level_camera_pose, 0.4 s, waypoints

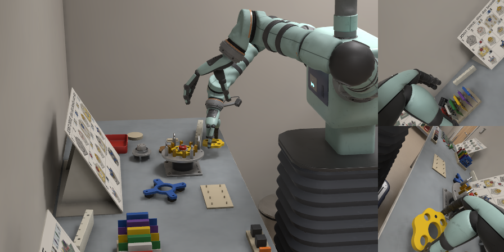R 86 807 2082, 0 100 -1, -34 -1 -94, 50, tips 12 -4 105, 13 79 106, 5 38 53. L 48 455 1464, 0 100 0, 99 0 11, 81, tips 13 10 103, 18 -89 104, 3 -90 105. Base. Camera 859, 0 34 94, 100 0 0
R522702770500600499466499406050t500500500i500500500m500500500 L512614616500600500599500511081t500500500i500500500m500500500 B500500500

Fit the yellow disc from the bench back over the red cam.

R519690767500600499466499406035t500507501i499492501
